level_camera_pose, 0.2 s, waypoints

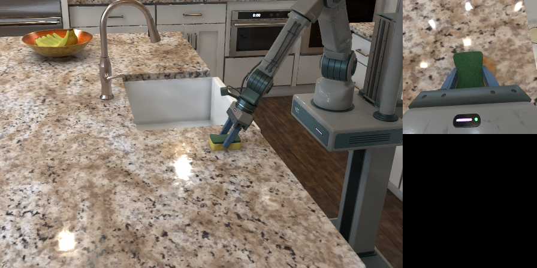R 97 735 1505, -47 88 -10, -18 1 98, 55. Camera 1012, 1 43 90, 100 -3 0
R524684626453588490482501598055

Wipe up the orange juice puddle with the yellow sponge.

R523684634454588491482501598054
